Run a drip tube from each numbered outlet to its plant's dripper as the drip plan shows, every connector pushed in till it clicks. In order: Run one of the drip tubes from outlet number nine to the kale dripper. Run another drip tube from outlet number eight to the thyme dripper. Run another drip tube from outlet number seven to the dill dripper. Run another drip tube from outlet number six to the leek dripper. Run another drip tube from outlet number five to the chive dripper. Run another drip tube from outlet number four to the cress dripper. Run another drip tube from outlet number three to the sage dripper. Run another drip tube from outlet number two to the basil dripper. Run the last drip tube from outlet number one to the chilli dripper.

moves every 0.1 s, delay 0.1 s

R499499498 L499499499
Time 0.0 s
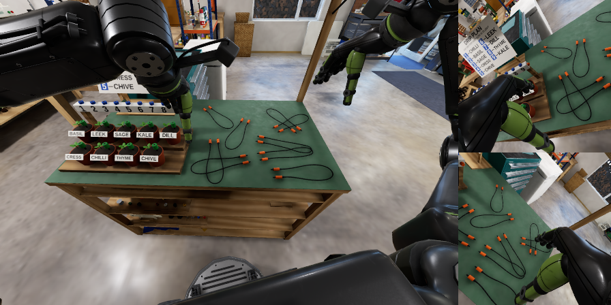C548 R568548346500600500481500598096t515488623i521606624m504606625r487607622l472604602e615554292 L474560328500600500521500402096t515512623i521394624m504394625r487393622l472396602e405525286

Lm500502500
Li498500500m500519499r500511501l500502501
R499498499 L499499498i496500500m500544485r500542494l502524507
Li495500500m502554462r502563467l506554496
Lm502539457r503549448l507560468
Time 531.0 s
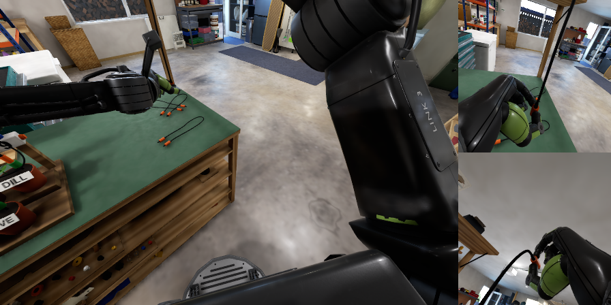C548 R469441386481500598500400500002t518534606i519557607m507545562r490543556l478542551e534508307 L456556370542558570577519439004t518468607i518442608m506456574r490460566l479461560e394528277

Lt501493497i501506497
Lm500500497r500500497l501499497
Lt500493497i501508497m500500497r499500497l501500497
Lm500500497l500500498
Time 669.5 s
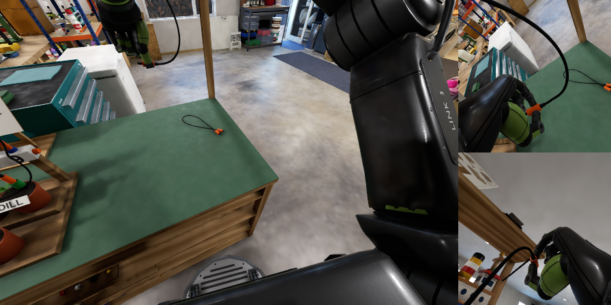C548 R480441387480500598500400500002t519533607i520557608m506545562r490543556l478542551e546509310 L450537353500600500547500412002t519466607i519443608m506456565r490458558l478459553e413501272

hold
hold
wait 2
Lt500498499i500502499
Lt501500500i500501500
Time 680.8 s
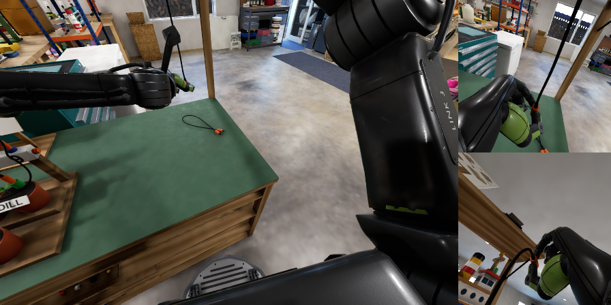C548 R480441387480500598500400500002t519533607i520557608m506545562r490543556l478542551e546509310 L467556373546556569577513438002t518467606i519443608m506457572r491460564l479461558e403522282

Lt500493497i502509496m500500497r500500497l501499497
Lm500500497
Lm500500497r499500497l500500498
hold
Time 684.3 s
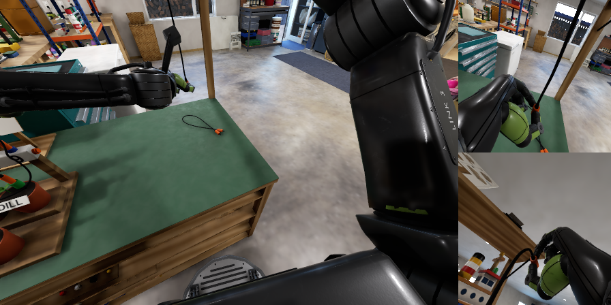C548 R480441387480500598500400500002t519533607i520557608m506545562r490543556l478542551e546509310 L467556373546556569577513438002t518467606i519443607m506457573r490460565l479461559e403522282

Lt500495498i501506498m500500497r500500497l501500497
Lm500500497r500500497
Lt500496498i501505498m500500498r500500498
Lt500499499i500501499m500500501r500500501l500500501
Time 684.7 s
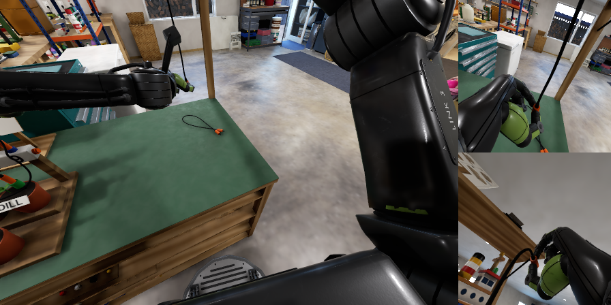C548 R480441387480500598500400500002t519533607i520557608m506545562r490543556l478542551e546509310 L467556373546556569577513438002t517466606i519443608m507457569r490460561l479460556e403522282

Lt500501500i500499500m500500502
Lt500504500i499496500
Lt500506500i499495500
Lt500505500i499493499m500500502r500500502l500500502
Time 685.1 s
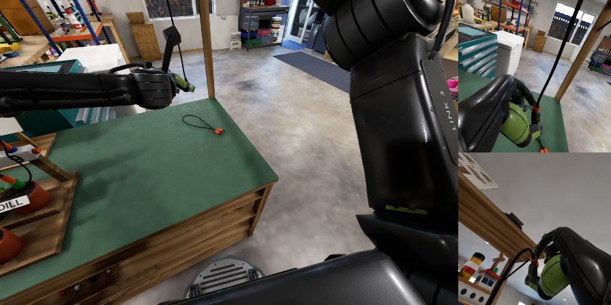C548 R480441387480500598500400500002t519533607i520557608m506545562r490543556l478542551e546509310 L467556373546556569577513438007t517470606i518439608m507457571r490460563l479461557e403522282

Lt500502500
Lm500500502r500500502
Lm500500502l500500501
Lr500500501
hold
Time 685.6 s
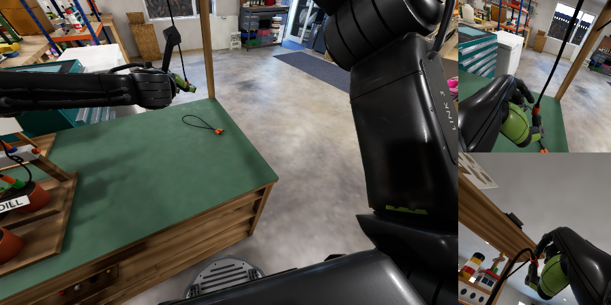C548 R480441387480500598500400500002t519533607i520557608m506545562r490543556l478542551e546509310 L467556373546556569577513438012t517472606i517434607m507457573r490460565l479461559e403522282

hold
L501500499t500495500i500504500
L502500500
L502500500i500505500
L501499500t500498500i501505500
Li501505500
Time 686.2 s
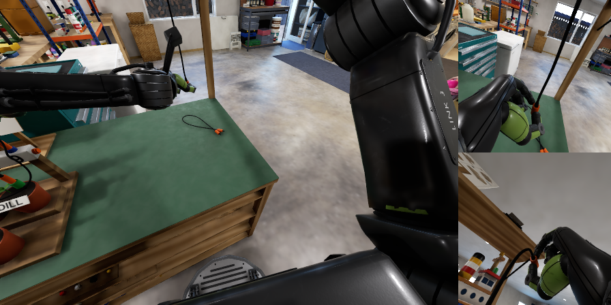C548 R480441387480500598500400500002t519533607i520557608m506545562r490543556l478542551e546509310 L467557373546556569577513438005t518468606i518438608m507457574r490460566l479461559e403522282

Lt500498500i501505500
Lt500499500i499500500
Lt500499499i500501499
Lt501497497i501504497m500500497r500500498l500500498
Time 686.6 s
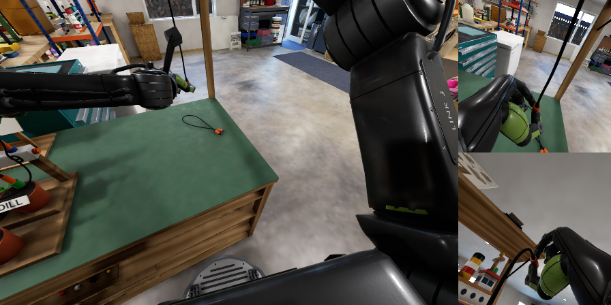C548 R480441387480500598500400500002t519533607i520557608m506545562r490543556l478542551e546509310 L467557373546556569577513438002t517467607i518442608m507457574r490460566l479461559e403522282

Lt501496497i501505497r500500497l501500497
Lt501495498i501506498m500500497r500500497
Lt500495498m500500497r500500497l501499498
Lt500496498i501504498l500500498
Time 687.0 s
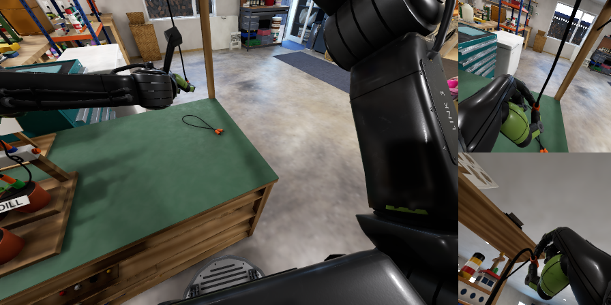C548 R480441387480500598500400500002t519533607i520557608m506545562r490543556l478542551e546509310 L467557373546556569577513438002t518466606i519442607m507457571r490460563l479461557e403522282

Lt500499499i500501499m500500501r500500501l500501500
Lt501501499i500499499l500501501
Lt500504500i499496500
Lt500506500i499495500
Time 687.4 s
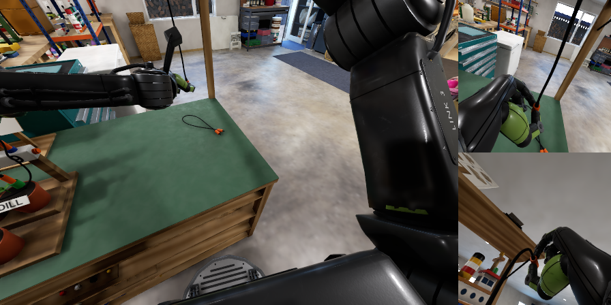C548 R480441387480500598500400500002t519533607i520557608m506545562r490543556l478542551e546509310 L467557373546556569577513438002t518466606i519442608m507457570r491460563l479461556e403522282

Lt499508501i499490500m500500502r500500502l500500502
Li499492500
Lm500500502l500500502
Lm500500502r500499501
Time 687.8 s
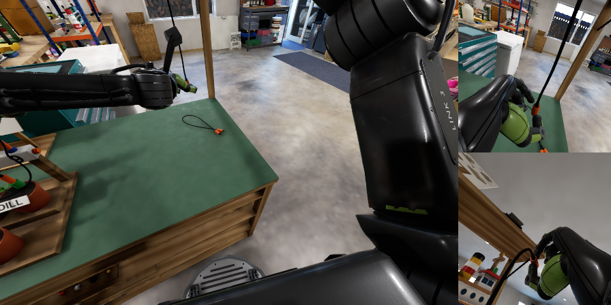C548 R480441387480500598500400500002t519533607i520557608m506545562r490543556l478542551e546509310 L467557373546556569577513438015t517475606i517432607m507457572r491460564l479461558e403522282

Ll500500501
hold
Lr499500501
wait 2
L501499500
L502499500
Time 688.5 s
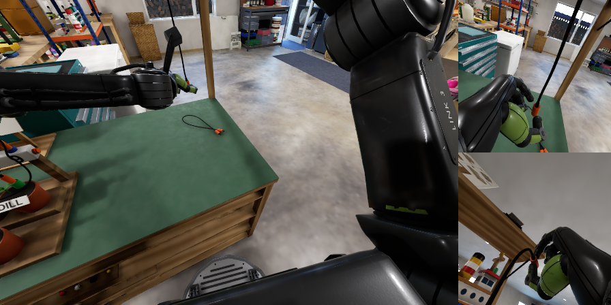C548 R480441387480500598500400500002t519533607i520557608m506545562r490543556l478542551e546509310 L467557373546556569577513438017t517475606i517431608m507457574r490460566l478461559e403522282

L502499500
hold
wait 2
Lt500495500i500505500
hold
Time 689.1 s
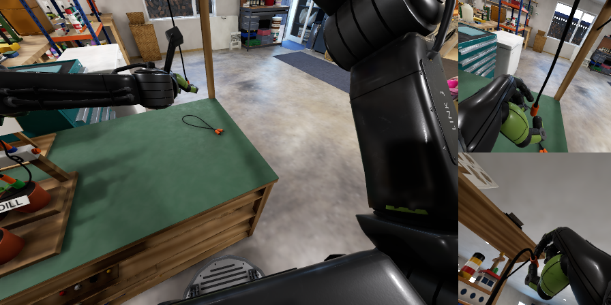C548 R480441387480500598500400500002t519533607i520557608m506545562r490543556l478542551e546509310 L468557374546556569577513438017t517475606i517431608m507457574r490460566l478461559e404522283

Li500505500
Lt500498500i500505500
Li500505500
Lt500498500i500505500
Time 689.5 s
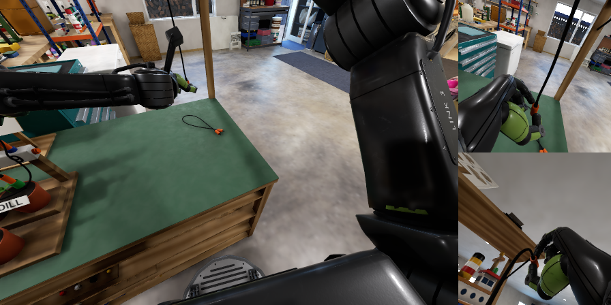C548 R480441387480500598500400500002t519533607i520557608m506545562r490543556l478542551e546509310 L468557374546556569577513438009t517470607i518437608m507457574r490460566l478461559e404522283

Lt500497500i500505500
Lt500496500i500505500
Li501505500
Lt501499499i501502499
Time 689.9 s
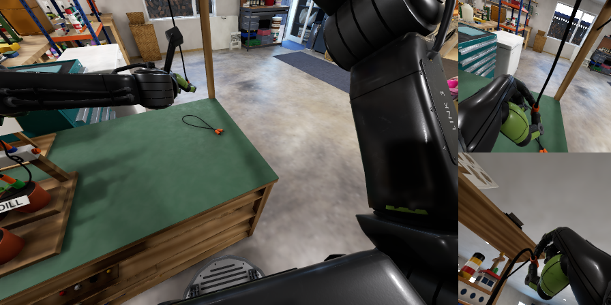C548 R480441387480500598500400500002t519533607i520557608m506545562r490543556l478542551e546509310 L467557374546556569577513438003t517468607i518443608m507457574r490460566l478461559e404522283

Lt501496497i501504497m500500498r500500498l501500498
Lt501493496i501506495m500500497r500500497
Lm500500497l501500497
Lt500492496i501509495m500500497r500500497
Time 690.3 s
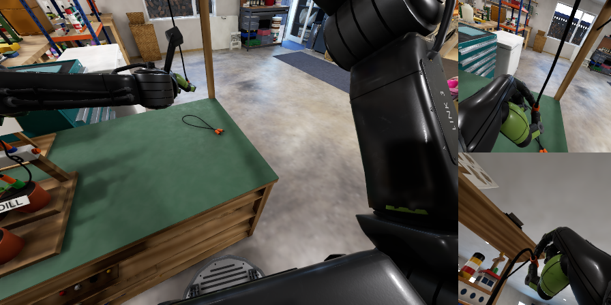C548 R480441387480500598500400500002t519533607i520557608m506545562r490543556l478542551e546509310 L467557374546556569577513438002t518467606i519443608m507457572r490460564l479461558e404522283

Li502509496m500500497r500500497l501499497
Lm500500497r500500497
Lm500500497r500500497l500500498
Li501509495m500500497r500499497l500500498
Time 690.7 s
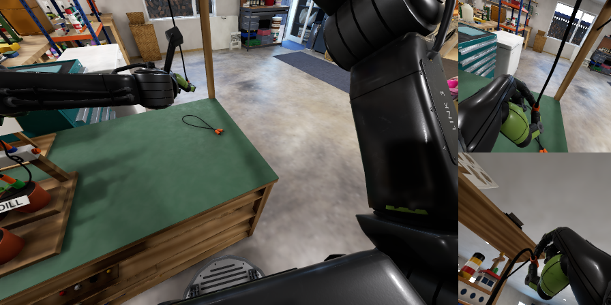C548 R480441387480500598500400500002t519533607i520557608m506545562r490543556l478542551e546509310 L467557374546556569577513438002t517467607i519443608m507457569r490460561l479460555e404522283

hold
Lm500500497r500499498l500499498
hold
hold
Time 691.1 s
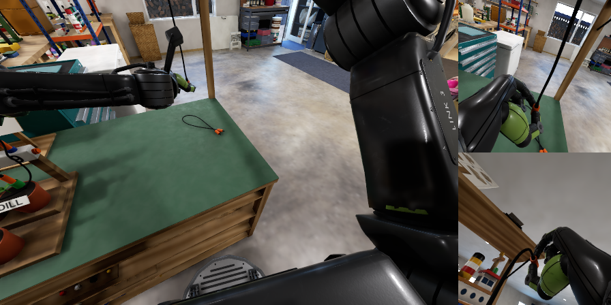C548 R480441387480500598500400500002t519533607i520557608m506545562r490543556l478542551e546509310 L467557374546556569577513438002t517467607i518443609m507456565r490459558l479460552e404522283

Lt501496498i501505497
Lt500499500i500501500m500500501r500500501l500500501
Lt500502500i500498500
Lt500505500i500496500
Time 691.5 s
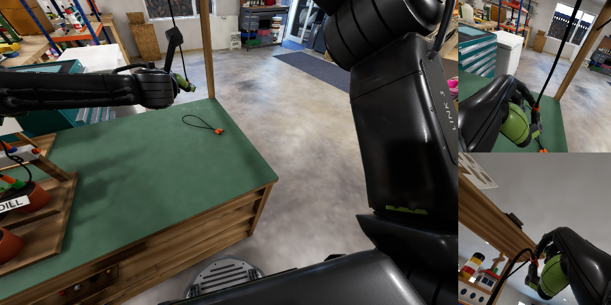C548 R480441387480500598500400500002t519533607i520557608m506545562r490543556l478542551e546509310 L467557374546556569577513438002t517467607i518443609m507456564r490459557l478459552e404522283

Lt499508499i499489499m500500503r500500502l500500501
Lm500500506r500500503l501502503
Lt500502500i499495499m500500506r500500504l501502503
Lm499500505r500500504l501502503
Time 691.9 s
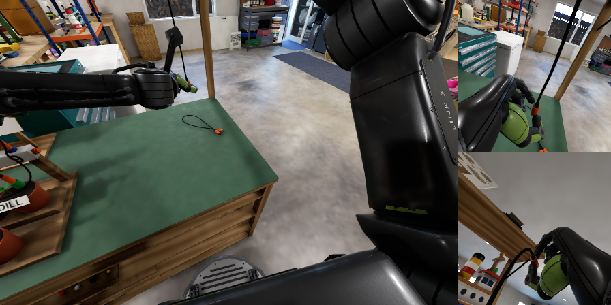C548 R480441387480500598500400500002t519533607i520557608m506545562r490543556l478542551e546509310 L467557374546556569577513438014t517474606i518433608m507457568r490459560l478460554e404522283

Lm499500504r500499503l500500502
Lt500499500r500500502l500500502
Lr500500502
Ll500500502
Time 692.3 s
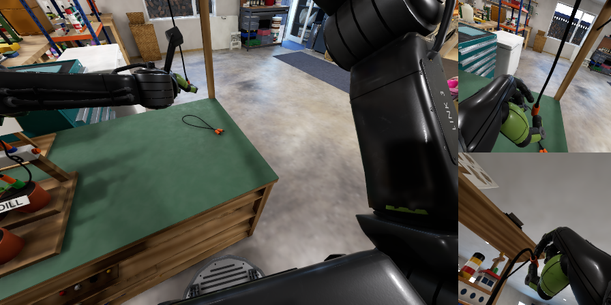C548 R480441387480500598500400500002t519533607i520557608m506545562r490543556l478542551e546509310 L467557374546556569577513438014t517473607i517433608m506457574r490459565l479462558e404522283

L501498499
L502498501r500501501
hold
Le503497501
L501499499
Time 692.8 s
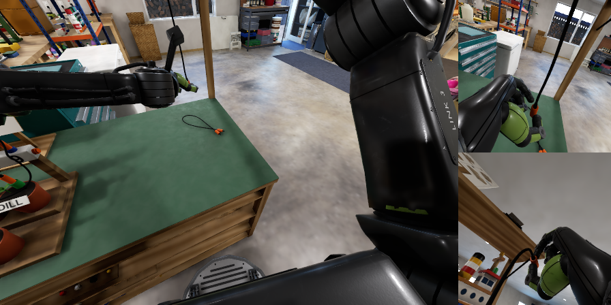C548 R480441387480500598500400500002t519533607i520557608m506545562r490543556l478542551e546509310 L468557374546556569577513438013t517473607i517433608m506457574r490460566l478461559e404522283

hold
hold
hold
Lt501495500i501505500
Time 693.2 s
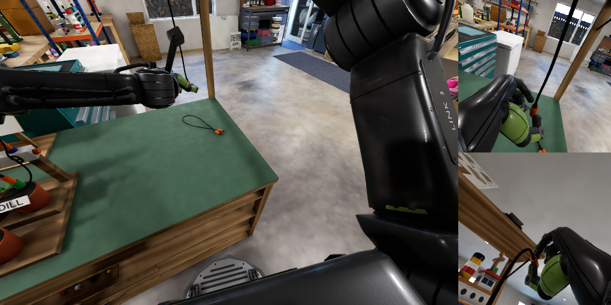C548 R480442387480500598500400500002t519533607i520557608m506545562r490543556l478542551e546509310 L468557374546556569577513438013t517473607i517433608m506457574r490460566l478461559e405521283

hold
Lt500496500i500505500
Li500505500
Lt500499500i501505500
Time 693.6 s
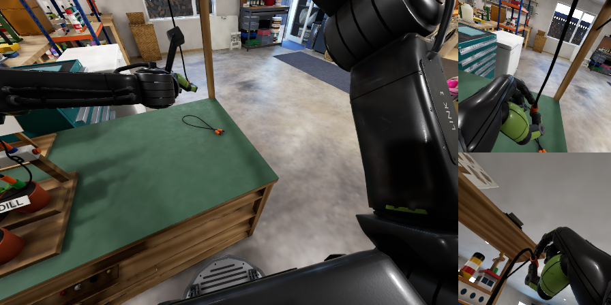C548 R480442387480500598500400500002t519533607i520557608m506545562r490543556l478542551e546509310 L468557374546556569577513438006t518468607i518438608m506457574r490460566l478461559e405521283

Lt500498500i501505500
Lt500497500i500505500
Lt500500499i500501499
Lt500498498i500503498m500500499r500500499
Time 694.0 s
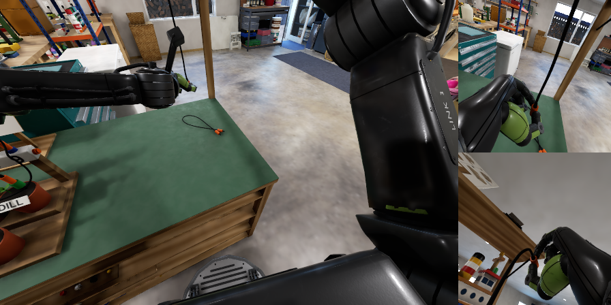C548 R480442387480500598500400500002t519533607i520557608m506545562r490543556l478542551e546509310 L468557374546556569577513438002t517467607i518442609m506457574r490460566l478461559e405521283

Lt501495496i501505496m500500497r500500497l501499498
Lt501493496i501507496
Lt501494497m500500497r500500497l501499497
Lt500493498i501508497m500500497r500500497
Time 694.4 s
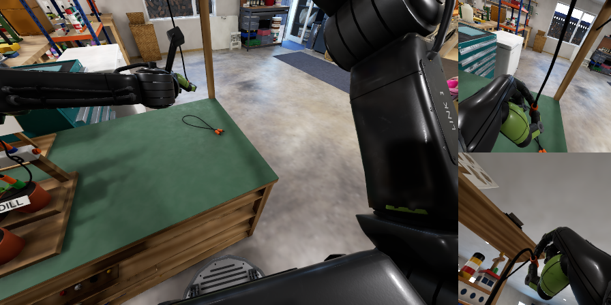C548 R480442387480500598500400500002t519533607i520557608m506545562r490543556l478542551e546509310 L468557374546556569577513438001t518466605i518443607m506457571r490460563l479460557e405521283

Lm500500497r500500497l500500498
Lm500500497r500500497l500500498
hold
Li502508495m500500497r500499497l500499498
hold
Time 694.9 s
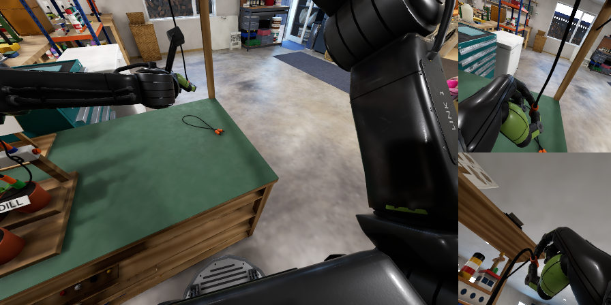C548 R480442387480500598500400500002t519533607i520557608m506545562r490543556l478542551e546509310 L468557374546556569577513438001t517466606i518443608m506457567r491460559l479460554e405521283

hold
R501520499 L495487501498501500500t501493497m500499498r499499499l500499498
R503542498499500501500e522522515 L490476503496501500500
R510549499495500504500e526523514 L488472505495501500500
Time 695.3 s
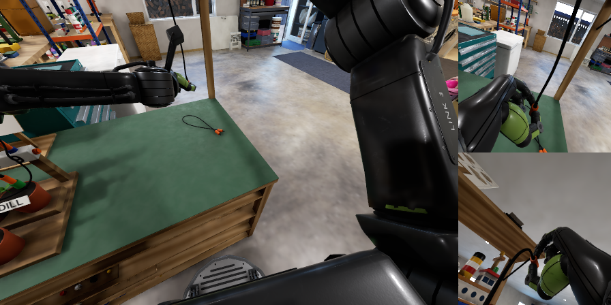C548 R480445387480500598500400500002t519533607i520557608m506545562r490543556l478542551e548511312 L467555375546557568577513438001t517466606i519443608m506456564r490459557l479459552e404521282

R517545498491501506500 L489472505495502500500m500499499r500499499
R522540497487501508500 L489472504496502500500
R524537496485501510500 L488473503496501500500
R524535497485502511500e519514504 L487472503496501500500e502490494
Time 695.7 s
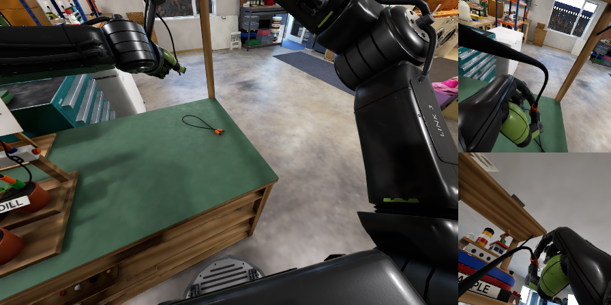C548 R486465386480509598509401511002t519533607i520557608m506545562r490543556l478542551e559521316 L462544377547562563576508435002t517466606i519443608m506455563r490458556l478458551e402516278

R524535497485502510500e518512502 L488474504496501500500
R525535497485502510500e518514502 L493483502497501500500
R525535498485501510500e518516502
R524534498485501510500e517515501
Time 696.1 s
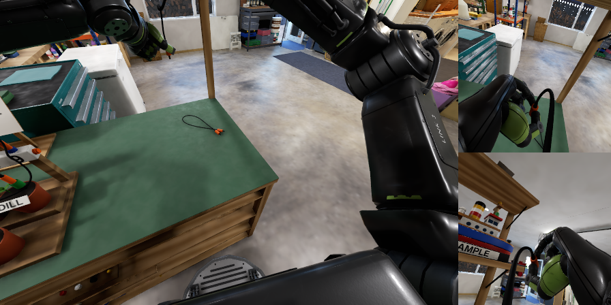C548 R497482385480527594525409532002t519533606i520557608m506545562r490543556l478542551e568527318 L457534379549565558575504433002t517466606i519443608m506455563r490458556l478458551e403512276

R525535497485502510500e518515500
R525535497485502510500
R523532497487501510500
R514519498492501506500 L500499499
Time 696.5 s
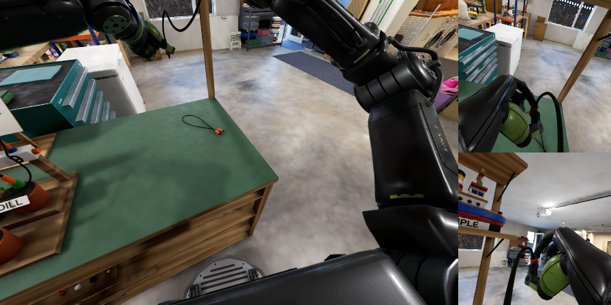C548 R508498384475544587539423550002t519533606i520557608m506545562r490543556l478542551e576534318 L457534378549565558575504433002t517466606i519443608m506455563r490458556l478458551e403512276

hold
R499499498
hold
hold
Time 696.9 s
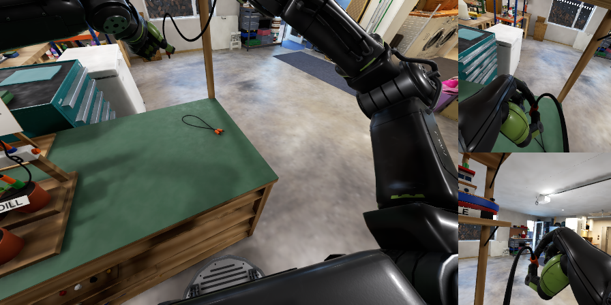C548 R511504384474548584544429555002t519533606i520557608m506545562r490543556l478542551e578537318 L457534379548565558575504433002t517466606i519443608m506455563r490458556l478458551e403512276

hold
hold
hold
hold
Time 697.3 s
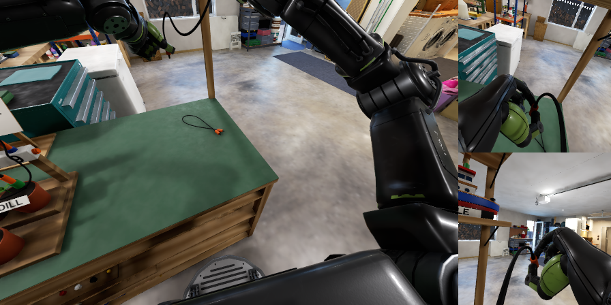C548 R511504384474548584544429555002t519533606i520557608m506545562r490543556l478542551e578536318 L457534379548565558575504433002t517466606i519443608m506455563r490458556l478458551e403512276

hold
hold
hold
B500503501
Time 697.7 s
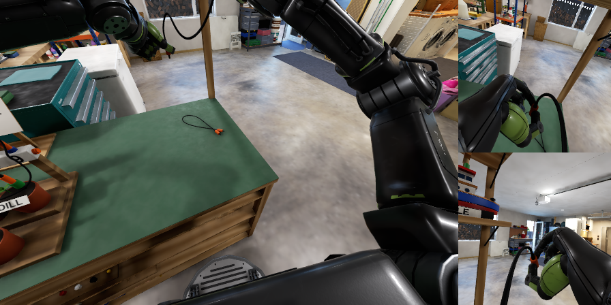C548 R511504384474548584544429555002t519533606i520557608m506545562r490543556l478542551e578536318 L457534379548565558575504433002t517466606i519443608m506455563r490458556l478458551e403512276

B499509504
B498516508
B497522511
B496529514
